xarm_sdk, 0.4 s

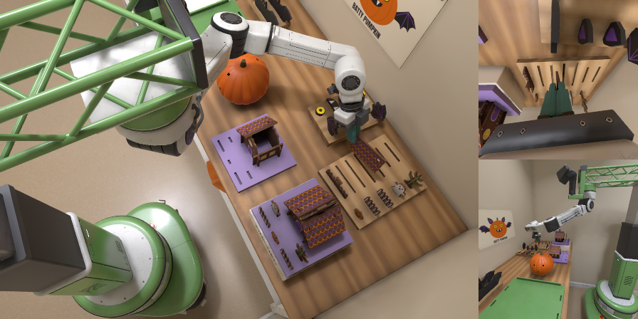R 834 -76 128, 8 -44 -89, 97 23 -3, 5. Base. Camera 331 -334 1076, 16 33 -93, 90 -43 0
arm.set_servo_cartesian([833.9, -75.9, 127.7, -178.4, 26.7, 104.0])
arm.set_gripper_position(41)
base.move(0.0, 0.0, 0.0)

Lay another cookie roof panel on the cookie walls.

arm.set_servo_cartesian([747.5, -52.7, 134.8, -166.4, 31.0, 135.7])
arm.set_gripper_position(0)
